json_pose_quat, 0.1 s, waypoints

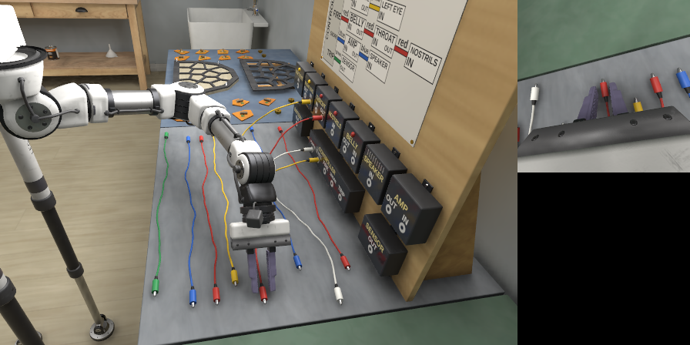R 682 -324 23, -1 -64 -77, -100 2 0, 22. Base. Camera 574 -711 574, 18 79 -58, 98 -19 5
{"arm": {"position": [0.682, -0.324, 0.023], "rotation": [0.244, 0.656, -0.673, 0.240], "gripper": 0.022}, "base": [0.000, 0.000, 0.000]}

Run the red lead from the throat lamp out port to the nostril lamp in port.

{"arm": {"position": [0.682, -0.324, 0.017], "rotation": [0.243, 0.658, -0.671, 0.241], "gripper": 0.000}}
